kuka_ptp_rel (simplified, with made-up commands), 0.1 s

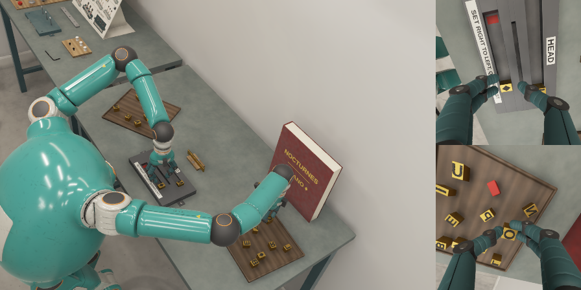R joints 102 76 -76 71 98 -88 -1, 588 -407 65, 0 0 -100, 95 33 0, 14, tips 0 -17 145, 12 10 144, -12 19 147. L joints 140 34 -101 111 -67 63 81, 360 -49 63, 0 0 -100, 97 -26 0, 31, tips 0 24 145, 12 -23 146, -12 -25 146. Torso joints 412. Base. Camera -229 -929 1336, 49 51 -71, 79 -59 12

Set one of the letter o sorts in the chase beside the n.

R: PTP_REL {A1 -0.06, A2 0.55, A3 0.58, A4 5.57, A5 -0.13, A6 0.19, A7 5.06}
R: GRIP(0.0)
R: SET_index({index_x 0.0, index_y -1.0, index_z 0.3})
L: PTP_REL {A1 -0.03, A2 3.74, A3 -1.76, A4 1.69, A5 -0.41, A6 -0.36, A7 3.61}
L: GRIP(30.5)
